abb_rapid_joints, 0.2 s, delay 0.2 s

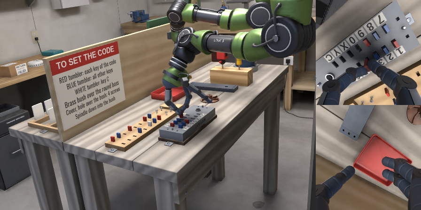R joints 14 -1 103 -34 -80 -121, 465 -380 151, 0 0 -100, -29 96 0, 45, tips 0 -31 145, 12 30 146, -12 30 146. L joints -38 -6 96 -35 -78 -112, 395 54 76, -8 3 -100, 88 47 -6, 45, tips 0 7 145, 12 -103 128, -12 -7 144. Torso joints 776. Base. Camera 197 1098 490, 24 -91 -34, -97 -22 -10
T_ROB_R: MoveAbsJ [14.1,-0.9,102.6,-34.0,-80.2,-121.5], vmax, fine, tool0;
T_ROB_R: g_MoveTo 44.5;
T_ROB_R: Set_thumb [0.0,-31.3,145.3];
T_ROB_R: Set_index [11.5,30.4,146.3];
T_ROB_R: Set_middle [-11.5,30.4,146.3];
T_ROB_L: MoveAbsJ [-37.5,-6.2,96.2,-35.3,-78.4,-112.1], vmax, fine, tool0;
T_ROB_L: g_MoveTo 45.5;
T_ROB_L: Set_thumb [0.0,7.3,145.2];
T_ROB_L: Set_index [11.5,-103.2,128.5];
T_ROB_L: Set_middle [-11.5,-7.4,144.4];
Set_torso [775.8];
Set_base [0.0,0.0,0.0];

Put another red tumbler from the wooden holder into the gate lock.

T_ROB_R: g_MoveTo 45.0;
T_ROB_R: Set_thumb [0.0,-31.5,145.3];
T_ROB_R: Set_index [11.5,30.7,146.3];
T_ROB_R: Set_middle [-11.5,30.7,146.3];
T_ROB_L: MoveAbsJ [-37.6,-6.0,94.1,-35.6,-76.8,-110.9], vmax, fine, tool0;
T_ROB_L: g_MoveTo 30.5;
T_ROB_L: Set_thumb [0.0,2.2,143.6];
T_ROB_L: Set_index [11.5,-103.3,128.3];
T_ROB_L: Set_middle [-11.5,-1.4,141.8];
